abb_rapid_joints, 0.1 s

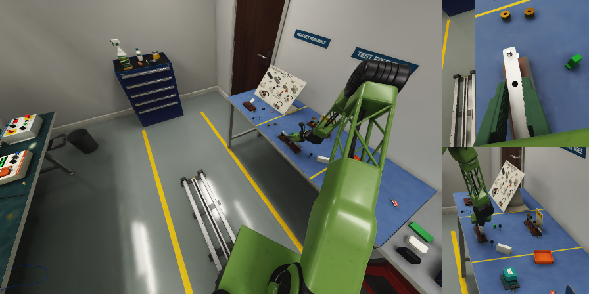R joints 1 61 100 -74 -39 -155, 977 136 57, 42 60 -68, 82 -58 -1, 20. Torso joints 816. Base. Camera 9 230 892, 58 29 -76, 45 -89 0
MoveAbsJ [0.6,61.4,100.4,-73.7,-39.0,-155.2], vmax, fine, tool0;
g_MoveTo 19.8;
Set_torso [815.6];
Set_base [0.0,0.0,0.0];

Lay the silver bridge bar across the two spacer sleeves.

MoveAbsJ [0.6,61.4,100.3,-73.7,-39.0,-155.3], vmax, fine, tool0;
g_MoveTo 30.0;
Set_base [0.0,0.1,0.0];
